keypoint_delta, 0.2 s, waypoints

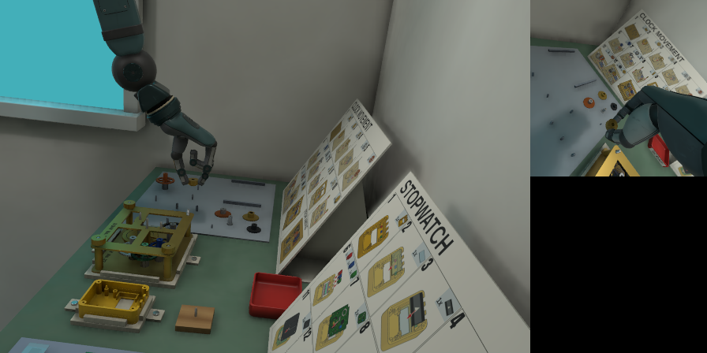R -111 319 851, 0 100 0, 98 0 20, 8, tips 16 31 124, 16 61 125, 7 45 63. Base. Camera 1230, 3 33 94, 100 -10 0

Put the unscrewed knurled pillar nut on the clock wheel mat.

R500532530507499502492499499t500507498i502490497m500500500 B500500500
